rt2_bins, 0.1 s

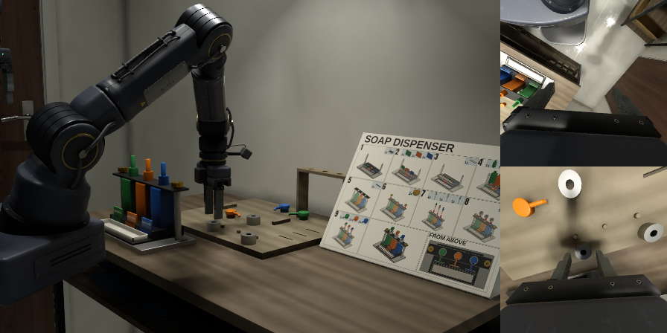R 499 -288 844, 0 0 -100, -66 -75 0, 48. L 311 230 1123, 0 0 -100, 0 100 0, 110. Base. Camera -790 -903 1192, 92 37 -16, 37 -93 0

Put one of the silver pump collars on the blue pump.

0 128 128 122 128 128 128 145 128 128 128 128 128 128 0 128 128 128
